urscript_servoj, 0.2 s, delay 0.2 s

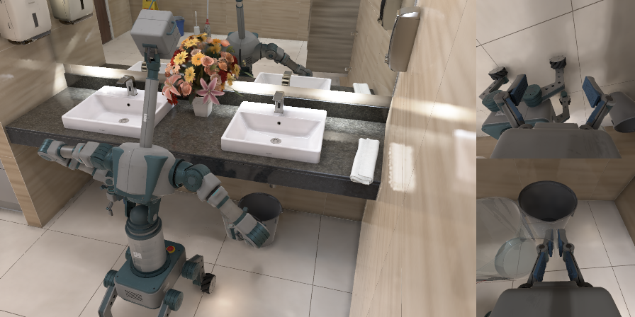R joints 4 58 -38 106 -60 -38 109, 442 -367 391, 89 -2 -46, 3 -99 10, 8. L joints 42 86 -79 140 34 -59 -33, 233 334 442, 0 0 -100, 97 -23 0, 96. Torso joints 75. Base. Camera -1026 -830 1842, 78 28 -56, 34 -94 0
servoj([0.0736, 1.0131, -0.6551, 1.8500, -1.0478, -0.6598, 1.8985]) # right
rq_move(233) # right
servoj([0.7364, 1.4996, -1.3802, 2.4420, 0.5901, -1.0288, -0.5785]) # left
rq_move(0) # left
set_torso([0.075])
set_base([0.000, 0.000, 0.0000])

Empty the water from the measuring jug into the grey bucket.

servoj([0.1119, 0.9972, -0.6013, 1.8653, -0.7742, -0.8964, 1.6759]) # right
rq_move(255) # right
set_base([0.000, 0.000, -0.0003])
